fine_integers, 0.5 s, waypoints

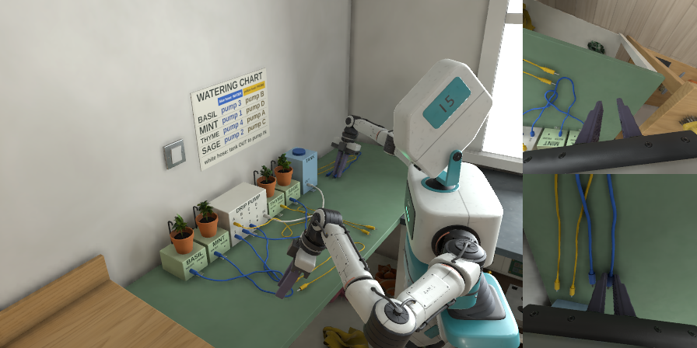R 376 -732 18, 27 22 -94, -84 53 -12, 13. L 496 231 135, 47 0 -88, 1 100 1, 31. Base. Camera 329 1154 955, 19 -88 -44, -98 -19 -6
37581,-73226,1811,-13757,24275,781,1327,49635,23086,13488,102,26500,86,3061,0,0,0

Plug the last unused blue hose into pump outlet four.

36826,-69573,5243,-12636,24900,573,26,49637,23082,13484,103,26500,86,3061,4,-1,1
